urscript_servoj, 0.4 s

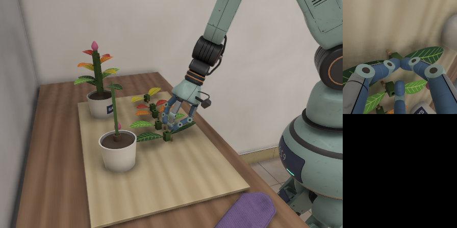R joints 23 20 133 92 23 -107, 417 -89 67, 44 19 -88, 90 -9 43, 21, tips 0 -8 147, 7 4 147, -34 19 147. Torso joints 278. Base. Camera 496 677 499, -9 -89 -45, -100 10 0
servoj([0.3941, 0.3496, 2.3164, 1.6056, 0.3969, -1.8730])
rq_move(217)
set_thumb([0.000, -0.008, 0.147])
set_index([0.007, 0.004, 0.147])
set_middle([-0.034, 0.019, 0.147])
set_torso([0.278])
set_base([0.000, 0.000, 0.0000])

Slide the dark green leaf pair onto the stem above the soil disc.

servoj([0.3613, 0.4366, 2.2975, 1.8058, 0.3928, -2.0570])
rq_move(219)
set_thumb([0.000, -0.007, 0.147])
set_index([0.007, 0.004, 0.146])
